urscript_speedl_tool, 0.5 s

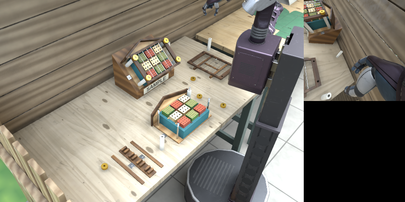R 348 815 1666, -1 100 1, -97 -1 23, 44, tips 12 11 104, 20 67 105, 5 68 105, -9 34 56, -18 33 50. Base. Camera 1076, 0 67 74, 100 0 0

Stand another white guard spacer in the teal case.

speedl(in_tool([0.269, 0.247, -0.147, -0.13, -0.30, -0.24]), a=5)
rq_move(116)
set_thumb([0.000, 0.000, 0.000])
set_index([0.000, 0.000, 0.000])
set_middle([0.000, 0.000, 0.000])
set_ring([0.000, 0.000, 0.000])
set_little([0.000, 0.000, 0.000])
set_base([0.000, 0.000, 0.000])
